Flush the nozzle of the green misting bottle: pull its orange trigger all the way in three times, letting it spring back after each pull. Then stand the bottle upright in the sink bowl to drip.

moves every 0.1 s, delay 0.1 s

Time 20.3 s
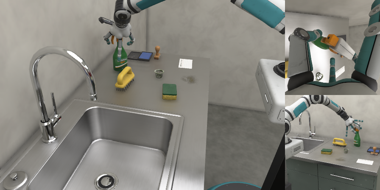C532 R469606558485576563594490534096t500445646i613464629m537550647r470542647l388464630e564523474

R504499499t500502500m499499500r501498500
Rt500505500m497497500r504495500
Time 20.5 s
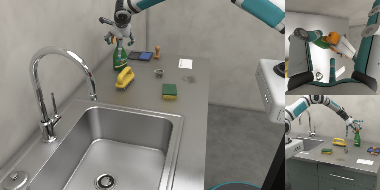C532 R470606558485576563594490534096t500445646i612464630m536549647r469543647l390464632e564522474

Rt500508500i502500498m496494500r506492500l497499497
Rt500510500m494492500r507491500
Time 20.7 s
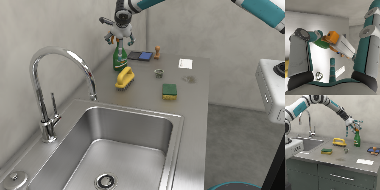C532 R470606558485576563594490534091t500448646i609464632m535548647r471540647l391464632e564522474

Rt500511500m493491500r507490500
Rt500504499i503499497m498497499r502497499
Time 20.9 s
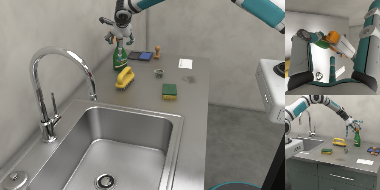C532 R470606558485576563594490534081t500452647i609465632m533546647r476533647l390464632e564522474

Rt500513496i501500499m493489498r505493497l500500499
Rt500522492i498500502m488480495r509488493l503501502
